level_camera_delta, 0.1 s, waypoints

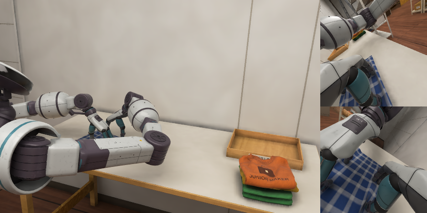R -244 665 1557, 1 100 0, -90 1 44, 70, tips 21 13 153, 30 103 155, 6 103 155. L -306 665 1425, -1 100 0, -90 -1 43, 69, tips 21 -13 153, 30 -103 155, 5 -103 155. Base. Camera 1487, 1 30 96, 100 -3 0

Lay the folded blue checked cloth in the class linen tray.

R500503500501500499499t500500500i500500500m500500500 L500503500500501499501t500500500i500500500m500500500 B501500500
